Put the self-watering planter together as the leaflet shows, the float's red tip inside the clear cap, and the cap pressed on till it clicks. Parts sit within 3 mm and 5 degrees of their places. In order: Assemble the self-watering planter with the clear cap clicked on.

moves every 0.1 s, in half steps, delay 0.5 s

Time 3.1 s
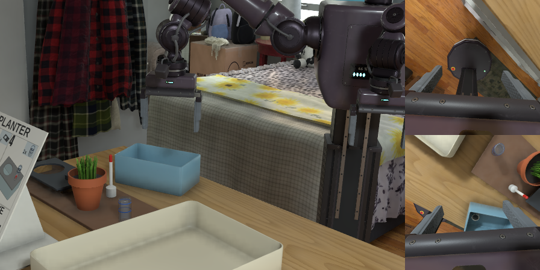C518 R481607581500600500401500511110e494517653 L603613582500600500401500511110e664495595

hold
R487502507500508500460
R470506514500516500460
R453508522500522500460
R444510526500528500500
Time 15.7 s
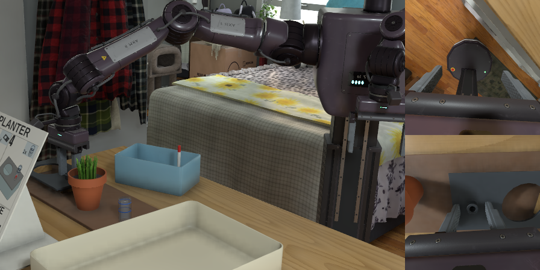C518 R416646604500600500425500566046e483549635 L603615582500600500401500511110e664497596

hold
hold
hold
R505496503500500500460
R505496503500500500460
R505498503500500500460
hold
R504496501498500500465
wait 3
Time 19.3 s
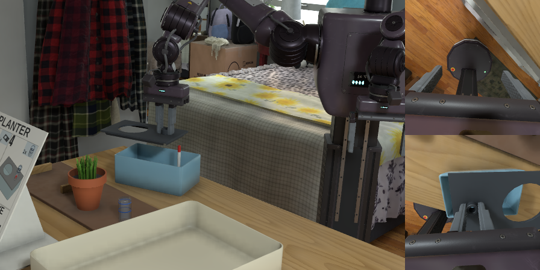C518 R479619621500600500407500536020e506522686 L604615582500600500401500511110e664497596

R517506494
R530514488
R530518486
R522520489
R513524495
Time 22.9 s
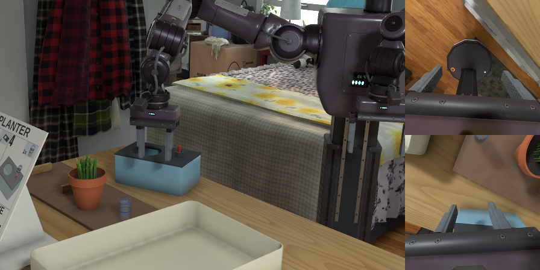C518 R470626584501600501402500521056e485538652 L603615582500600500401500511110e664497596

R474508442500492500500
R481506459498494500500
R492502481
R500498498
hold
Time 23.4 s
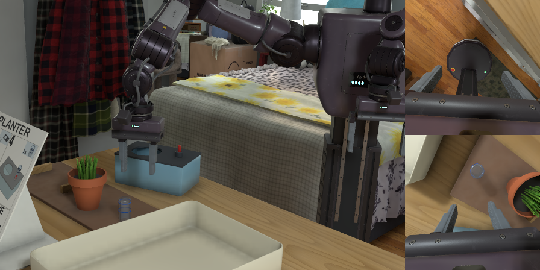C518 R462629568500600500401500515056e490531630 L603615582500600500401500511110e664497596

hold
hold
hold
R500498502
hold
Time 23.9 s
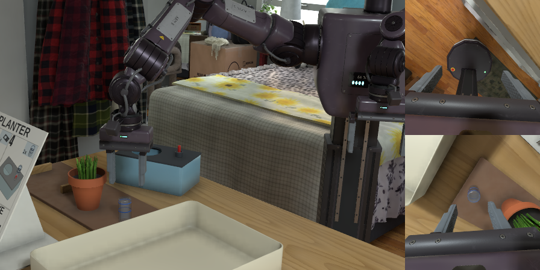C518 R458630560500600500401500512056e492532623 L603615582500600500401500511110e664497596

hold
R500524498
R497548495
R497556496
R500552498
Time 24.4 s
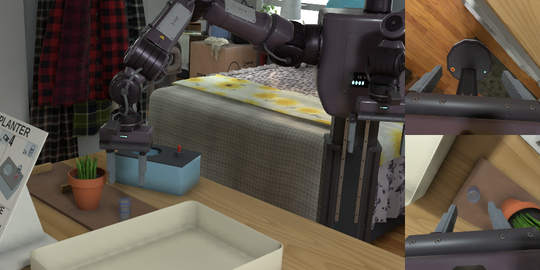C518 R458631560500600500401500512056e492532623 L603615582500600500401500511110e664497596

R502548502
R503540504
R503522504
hold
hold
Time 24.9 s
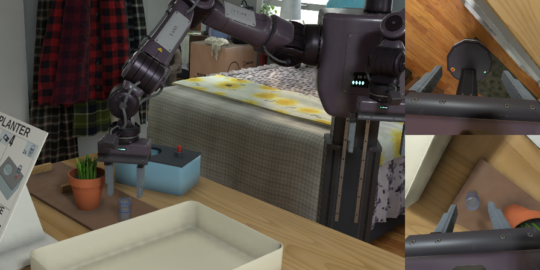C518 R457641558500600500401500512056e491538619 L603615582500600500401500511110e664497596

hold
hold
R502498502500498500460
R502498502500498500460
R502498502500500500460
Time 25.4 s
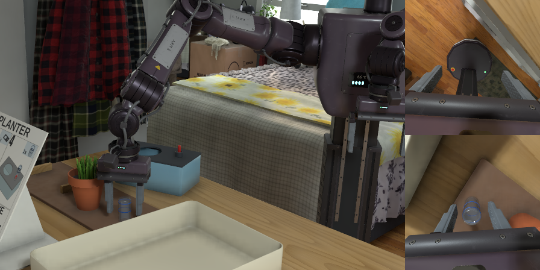C518 R457648558500600500401500512056e490541618 L603615582500600500401500511110e664497596

hold
R503496504500500502460
R503496504500500502461
hold
R502498502
R502494502
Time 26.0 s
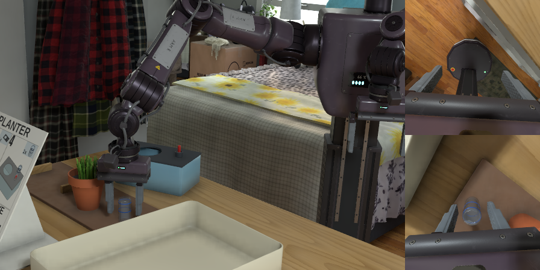C518 R457648558500600500401500511032e491541618 L603615582500600500401500511110e664497596

R502470502
R503442504
R509418516
R519408533
R528424556
R536448574
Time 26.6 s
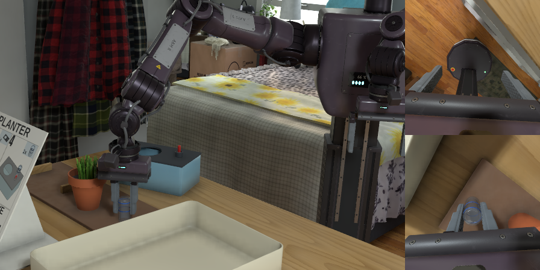C518 R457646558500600500401500511028e491539618 L603615582500600500401500511110e664497596

R541466579
R543474579e498492580
R543478581e517466572
R547476588e530452576
R551474598e538456584
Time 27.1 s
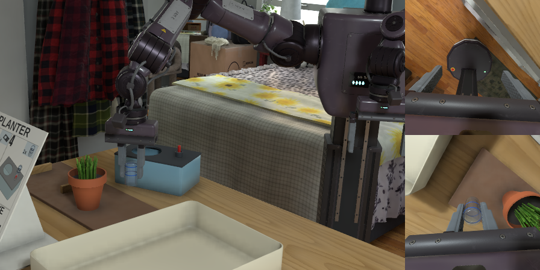C518 R463625571500600499401500511028e489531636 L603615582500600500401500511110e664497596

R553474599e544462587
R553476599
R551476598
R547486590e551490579
R536510564e524514556
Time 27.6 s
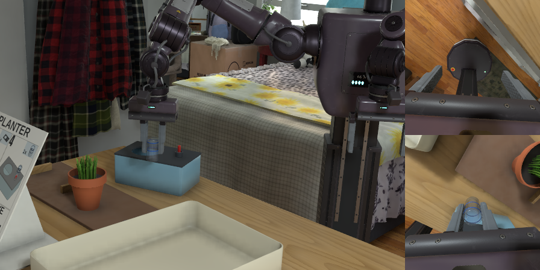C518 R473620592499600500401499511028e493523660 L603615582500600500401500511110e664497596

R520532537e501518524
R507542515
R503538504
R502520502
hold
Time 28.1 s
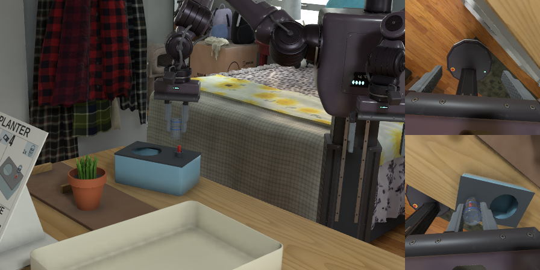C518 R485616616499600499401500511028e506519683 L604615582500600500401500511110e664498596

hold
hold
R502502502
R500506502
R502508502
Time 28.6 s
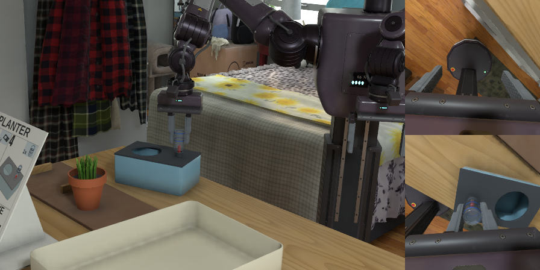C518 R486624617500600500401500511028e504521682 L603615582500600500401500511110e664497596

R502508502
R503512504
R503514504
R503516504
R503516504
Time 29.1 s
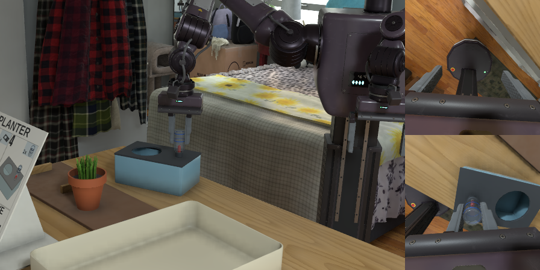C518 R486625617500600500401500511028e503522682 L603615582500600500401500511110e664497596

R503516504
R503514504
R503514504500500500500
R503512504
R503502504
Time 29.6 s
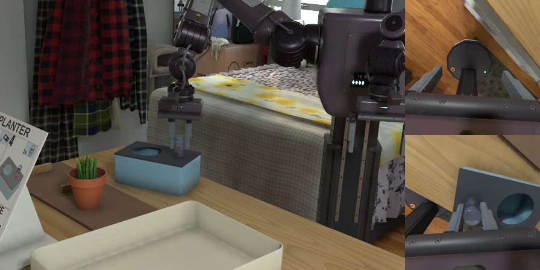C518 R486629617500600500401500511028e502523681 L603615582500600500401500511110e664497596

R503494504
R503492504
R505492503
hold
hold
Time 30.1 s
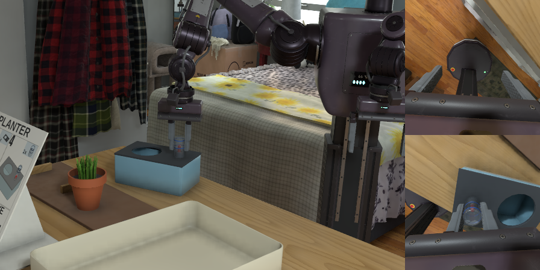C518 R486629617500600500401500511028e502523681 L603615582500600500401500511110e664498596

R503500504
R503504504
hold
hold
hold
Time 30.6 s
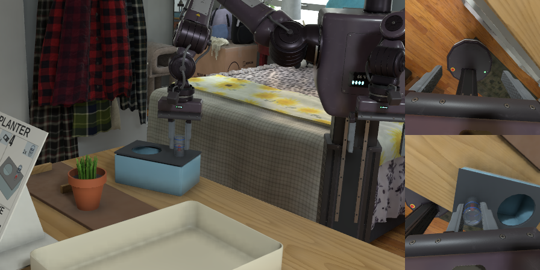C518 R486628617500600499401500511028e502523682 L603615582500600500401500511110e664497596

R503498504500500500540
R503498504500500500540
R503498504500500500540
R503498504500500500540
R502498502500500500540
R502498500500500500540
R502498500500500500540
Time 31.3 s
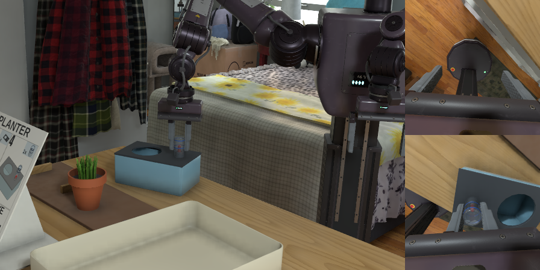C518 R486629617500600499401500511028e502523681 L603615582500600500401500511110e664497596

R502500502500500500540
R502500502500500500528
hold
hold
hold
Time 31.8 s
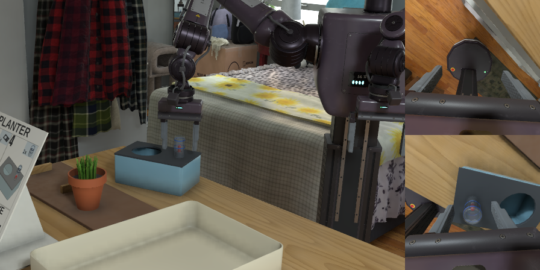C518 R486629618500600500401500511075e502523681 L603615582500600500401500511110e664497596

R498486498
R490464492
R469456480
R441464459
R423478444
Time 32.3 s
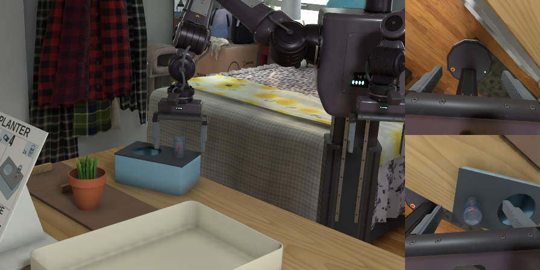C518 R486629618500600500401500511110e502523681 L603615582500600500401500511110e664497596

R416486438
R416490439
R416490439500500502500
R421490445 L505498503
R431490451
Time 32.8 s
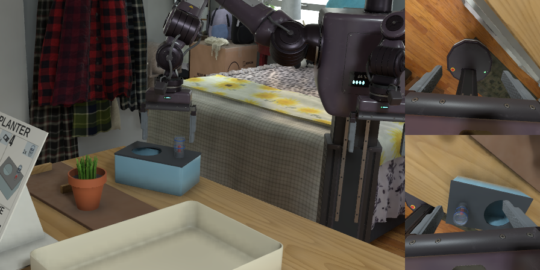C518 R474621608500600500401500511110e498523674 L604615582500600500401500511110e664497596

R438492455
R439492459
R439492459e506490409
R443492459e515484401
R454494462e515496413
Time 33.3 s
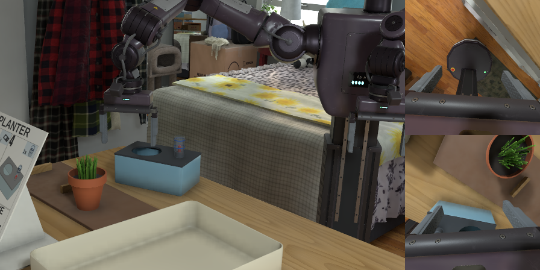C518 R452618591501600500401501511110e488531654 L603615582500600500401500511110e664497596

R466494472
R483496487
hold
hold
hold
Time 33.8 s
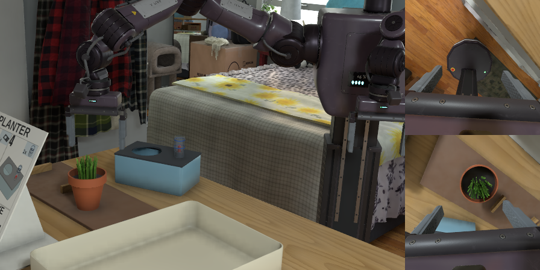C518 R435617579500600501401500511110e490530631 L603615582500600500401500511110e664497596

hold
R502502502
R502524500
R502546498
R502558498
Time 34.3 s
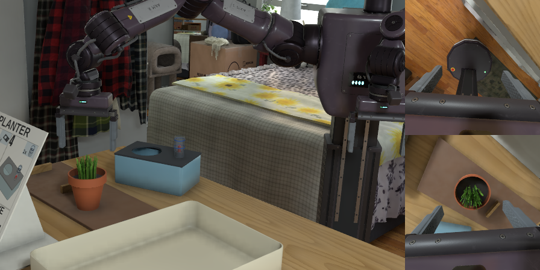C518 R433617577500600500401500511110e491531628 L603615582500600500401500511110e664497596

R502560498
R502552500
R505542503
R505522503
hold
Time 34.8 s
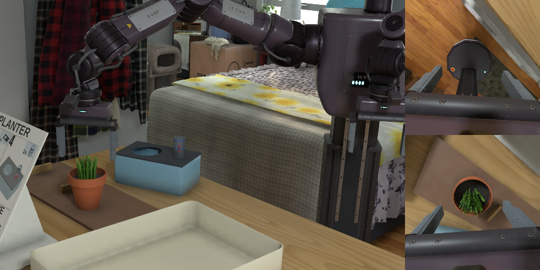C518 R433626576500600500401500511110e489535626 L603615582500600500401500511110e664497596

hold
hold
hold
hold
hold
